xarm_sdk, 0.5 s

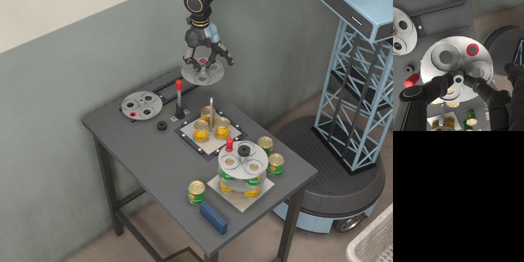R 631 -81 198, -5 0 -100, -100 -1 5, 14, tips 0 -20 175, 30 94 176, 0 17 178, -30 97 175. Base. Camera 1225 1204 1324, -28 -63 -72, -91 41 0
arm.set_servo_cartesian([631.1, -81.3, 198.1, 177.3, 0.1, -89.6])
arm.set_gripper_position(77)
arm.move_thumb(0.0, -20.1, 175.2)
arm.move_index(30.3, 94.3, 176.3)
arm.move_middle(0.0, 17.1, 177.5)
arm.move_ring(-30.3, 97.4, 175.2)
base.move(0.0, 0.0, 0.0)

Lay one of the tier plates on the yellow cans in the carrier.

arm.set_servo_cartesian([642.6, 13.7, 235.2, 176.8, 0.2, -119.1])
arm.set_gripper_position(2)
arm.move_thumb(0.0, 4.7, 163.9)
arm.move_index(30.3, 94.4, 176.2)
arm.move_middle(0.0, -20.1, 156.5)
arm.move_ring(-30.3, 94.9, 176.0)
base.move(-0.2, 0.0, 0.0)
